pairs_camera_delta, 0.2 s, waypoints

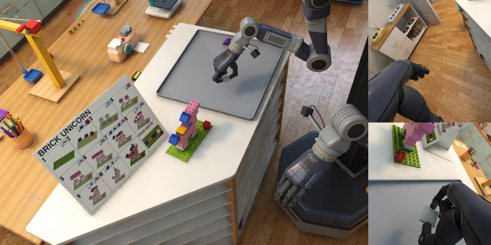R 171 -172 1482, 13 63 77, -92 36 -14, 16, tips 17 25 107, 17 67 108, 6 45 63, -10 41 57, -22 41 51. L 302 170 977, 14 62 78, 86 -46 22, 96, tips 15 12 123, 21 -106 124, 4 -106 125, -13 -107 122, -28 -104 102. Base. Camera 1139, -14 -62 -78

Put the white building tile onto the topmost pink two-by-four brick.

R: position x=-22 y=-5 z=-43 rotation rx=-1.6 ry=-3.4 rz=-5.4 grip=-15 thumb thumb_x=+0 thumb_y=+4 thumb_z=-2 index index_x=+1 index_y=-6 index_z=-2 middle middle_x=+0 middle_y=+0 middle_z=+0 ring ring_x=+0 ring_y=+0 ring_z=+0 little little_x=+1 little_y=-1 little_z=+0 | L: position x=+0 y=+0 z=+0 | base forward=+0 left=+0 turn_left=+0.0
